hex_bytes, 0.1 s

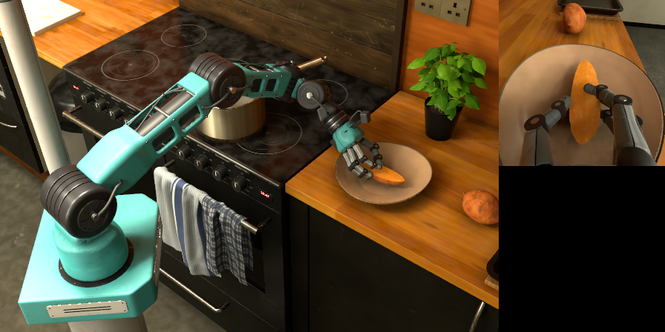R 240 1017 1184, 61 57 -55, -61 -12 -79, 37, tips 0 -21 122, 19 10 121, 0 31 123, -19 21 123. Camera 1049, -4 64 76, 100 6 0

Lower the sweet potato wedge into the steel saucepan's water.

8608087B0800800800CAA800800800800800800800800800800800800
